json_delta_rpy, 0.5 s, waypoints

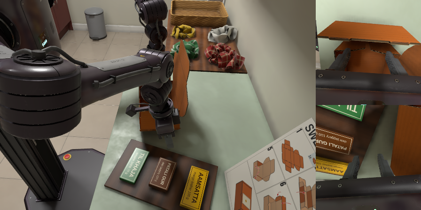R 494 -206 76, 21 0 -98, 0 100 0, 40. L 470 105 83, 2 1 -100, 100 0 2, 77. Base. Camera 420 -657 641, 6 73 -68, 100 -6 1

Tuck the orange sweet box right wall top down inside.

{"right": {"position": {"x": 1.1, "y": 70.4, "z": 33.9}, "rotation": {"roll": 0.1, "pitch": -3.8, "yaw": 0.0}}, "left": {"position": {"x": -0.8, "y": 1.1, "z": -10.5}, "rotation": {"roll": -0.2, "pitch": 0.7, "yaw": 0.0}, "grip": 0.71}, "base": {"forward": 0.1, "left": -0.1, "turn_left": 0.0}}
